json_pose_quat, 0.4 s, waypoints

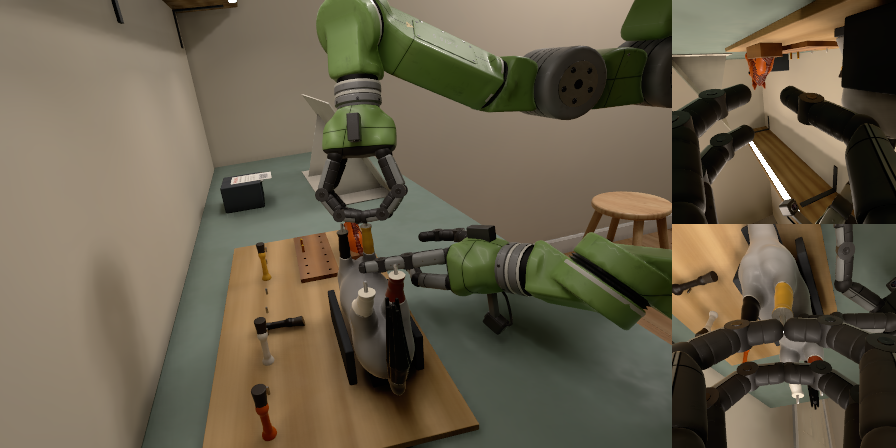R 574 -184 157, 15 27 -95, -88 48 0, 0, tips 18 -7 130, 18 8 130, -18 5 129, -18 -5 129. L 492 -209 80, 35 -91 -21, 94 34 7, 21, tips 18 4 145, 18 -33 147, -18 -33 146, -18 106 126. Base. Camera 733 260 359, -24 -89 -38, -94 31 -12
{"right": {"position": [0.574, -0.184, 0.157], "rotation": [0.137, -0.506, 0.848, 0.079], "gripper": 0.000, "thumb": [0.018, -0.007, 0.130], "index": [0.018, 0.008, 0.130], "middle": [-0.018, 0.005, 0.129], "ring": [-0.018, -0.005, 0.129]}, "left": {"position": [0.492, -0.209, 0.080], "rotation": [0.530, 0.464, 0.625, -0.336], "gripper": 0.021, "thumb": [0.018, 0.004, 0.145], "index": [0.018, -0.033, 0.147], "middle": [-0.018, -0.033, 0.146], "ring": [-0.018, 0.106, 0.126]}, "base": [0.000, 0.000, 0.000]}

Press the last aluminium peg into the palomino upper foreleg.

{"right": {"position": [0.575, -0.184, 0.145], "rotation": [0.136, -0.506, 0.848, 0.081], "thumb": [0.018, 0.013, 0.114], "index": [0.017, -0.022, 0.104], "middle": [-0.018, -0.022, 0.105], "ring": [-0.018, 0.022, 0.105]}, "left": {"position": [0.491, -0.207, 0.067], "rotation": [0.512, 0.444, 0.643, -0.356], "gripper": 0.022, "thumb": [0.018, 0.005, 0.145], "middle": [-0.018, -0.033, 0.147]}}
